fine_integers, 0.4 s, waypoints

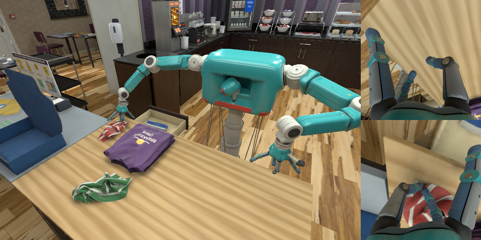R 320 -758 812, 23 -11 -97, 45 89 0, 1, tips 0 -5 122, 96 0 108, 0 9 122, -96 0 109. L 422 293 959, 0 0 -100, 98 19 0, 33, tips 0 23 123, 91 0 113, 0 -23 123, -96 0 108. Base. Camera 1112 249 1590, -71 -44 -55, -51 86 -2
31966,-75771,81209,6695,28054,-844,96,0,-491,12177,9605,0,10835,0,944,12214,-9619,0,10861,42172,29299,95928,19965,24240,-78,3259,0,2311,12313,9105,0,11299,0,-2288,12341,-9602,0,10833,0,0,0

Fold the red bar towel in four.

32198,-75676,83280,6694,28065,-850,0,0,32,11877,9589,0,10856,0,13,11773,-9628,0,10888,42166,29273,95937,19967,24244,-78,3210,0,2294,12308,9471,0,10952,0,-2288,12292,-9589,0,10848,3,-1,-6
